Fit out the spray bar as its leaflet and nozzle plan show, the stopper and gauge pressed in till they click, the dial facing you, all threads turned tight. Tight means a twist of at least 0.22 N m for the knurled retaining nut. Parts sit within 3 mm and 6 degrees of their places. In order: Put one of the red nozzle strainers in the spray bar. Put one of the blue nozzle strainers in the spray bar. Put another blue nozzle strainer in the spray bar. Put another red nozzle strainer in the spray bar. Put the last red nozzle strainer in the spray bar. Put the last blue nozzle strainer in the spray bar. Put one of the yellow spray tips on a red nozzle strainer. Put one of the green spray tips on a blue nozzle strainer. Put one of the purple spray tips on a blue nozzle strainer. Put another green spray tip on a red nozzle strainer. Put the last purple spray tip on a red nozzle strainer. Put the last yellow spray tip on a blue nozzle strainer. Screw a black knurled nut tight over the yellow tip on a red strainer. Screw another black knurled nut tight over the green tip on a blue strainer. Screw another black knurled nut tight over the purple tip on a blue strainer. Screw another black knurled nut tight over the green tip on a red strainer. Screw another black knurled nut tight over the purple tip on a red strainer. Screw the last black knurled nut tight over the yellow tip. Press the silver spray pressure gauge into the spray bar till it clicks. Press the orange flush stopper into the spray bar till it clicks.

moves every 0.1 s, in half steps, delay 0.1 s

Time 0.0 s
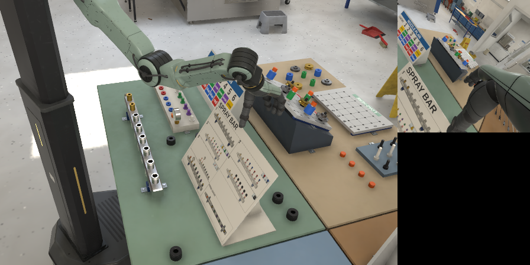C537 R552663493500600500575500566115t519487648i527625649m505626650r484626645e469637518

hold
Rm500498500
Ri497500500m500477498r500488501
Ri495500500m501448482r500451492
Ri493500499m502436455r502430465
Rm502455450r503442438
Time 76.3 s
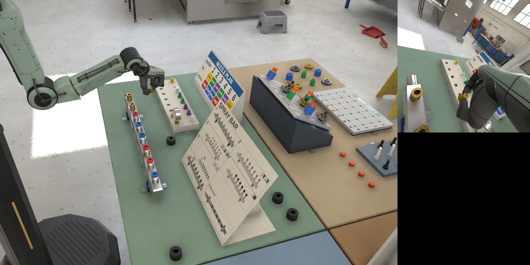C537 R453706593504600506551493586001t522540628i525567630m508554575r486552567e362672531

R462480408497484501500
R465486412498484504500
R467492417498486504500
R475504435497488501500
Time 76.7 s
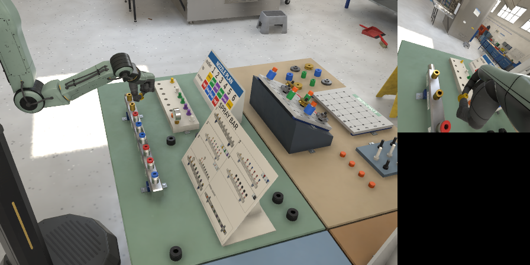C537 R445702574503600507540492591001t522540628i525567630m508554575r486552567e355672527

R483516458497492501500
R491518479
R497514492
R501508498
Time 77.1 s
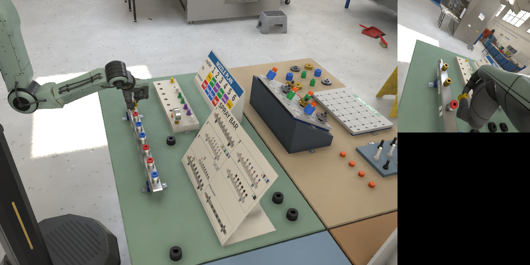C537 R441704563503600507534493594001t522540628i525567630m508554575r486552567e351673527

hold
hold
hold
hold
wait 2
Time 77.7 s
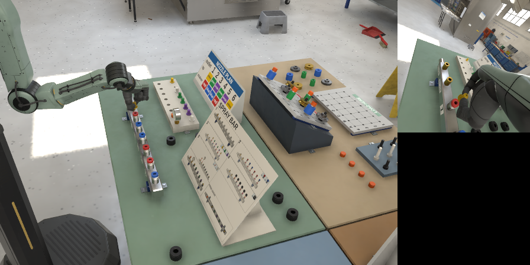C537 R441705563503600506534493594001t522540628i525567630m508554575r486552567e351673527

R500514500499500502500
R500528500
R500528500
R500520500
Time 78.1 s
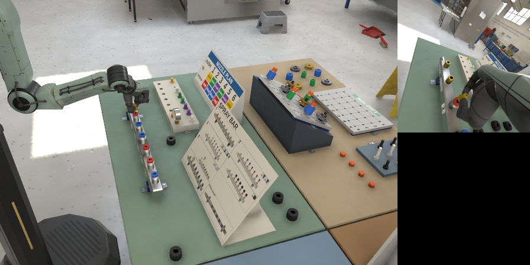C537 R441709563501600506534494594001t522540628i525567630m508554575r486552567e351673527

R500516500
R498516499
hold
R500502500
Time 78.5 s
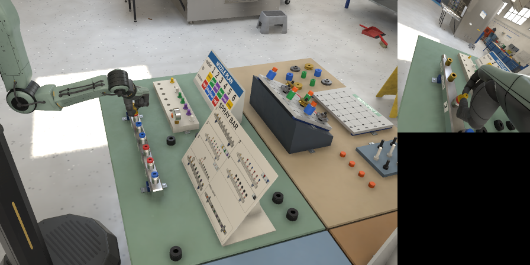C537 R441712563502600506534494594001t522540628i525567630m508554575r486552567e350673527

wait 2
R500500500502498501500t501504499i500496499
Rt500499500i500499500
Ri500501500
R502500501
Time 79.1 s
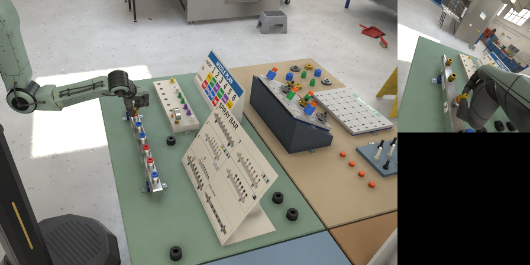C537 R441712563501600507534493594002t522540628i524568631m508554575r486552567e350673527

Rt500499500i500501500
R500500500i500501500
Rt500495500i499505499m500500501r500500501
Rt501493501i499511499m500499506r500498505
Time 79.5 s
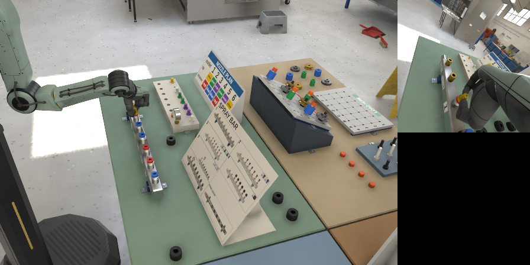C537 R441712563501600507534493594005t521538628i524570631m508554575r486552567e351673527

Rt501496500i499508499m500499507r500498506
R500490500t501500500i500504500m500500507r500499506
R500474500t500502500m500500507r500499507
R508460508500502500500t500502500m500500506r500499506
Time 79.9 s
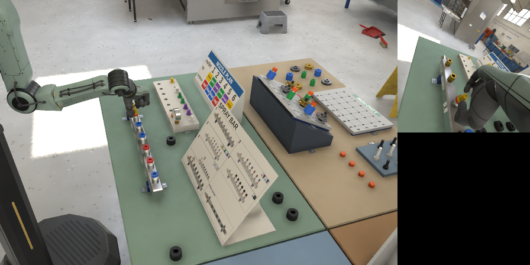C537 R441710563501600507534493594013t522533628i524578630m508553583r486550574e351673527

R516452518500506500500m500499505r500499504
R537460535497512501500r500499502
R557476556497516501500
R568494570500520500500
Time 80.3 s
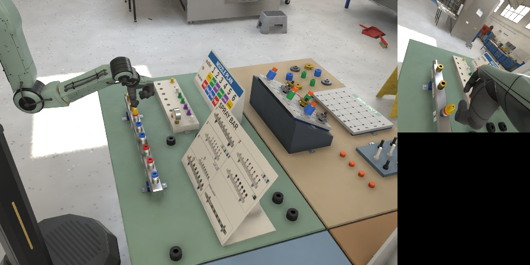C537 R447702569501600505540495592011t522535629i524578630m508552589r487548579e356672527

R570508572500522500500
R569518574501522498500
R566524575501522498500
R564528574501522498500
